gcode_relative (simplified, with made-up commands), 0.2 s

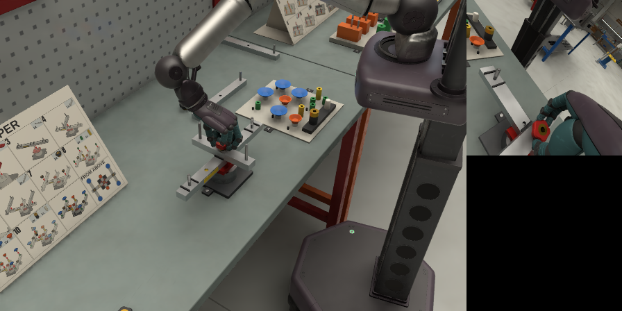R 443 290 124, 0 0 -100, -99 -15 0, 27, tips 15 25 124, 24 67 126, 7 66 125, -10 40 64, -21 39 57. Base. Camera 81 1179 909, 27 -71 -65, -94 -35 0

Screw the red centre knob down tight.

G91 G1 X0.3 Y-0.1 Z-0.1 A-0.1 B0.0 C-13.0 S12.4
M100 (ring) 0.1 -0.1 -2.3
M100 (little) 0.6 1.1 -2.4
